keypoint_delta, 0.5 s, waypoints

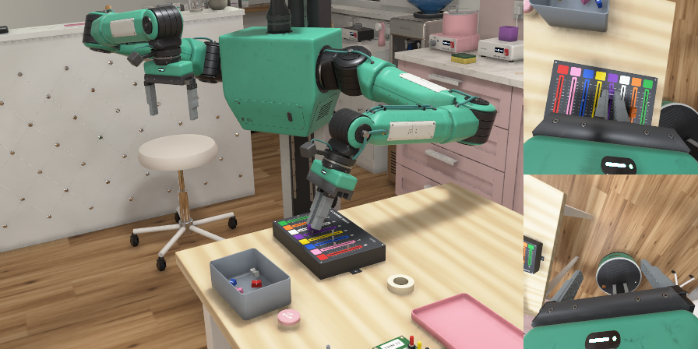R -233 367 1397, 0 100 0, -86 0 51, 110. L 78 553 1143, -39 90 -18, -41 1 91, 10. Camera 1414, -2 36 93, 100 6 0

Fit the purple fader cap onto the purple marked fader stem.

R500500500500500500500500500 L500514501503499491496499509
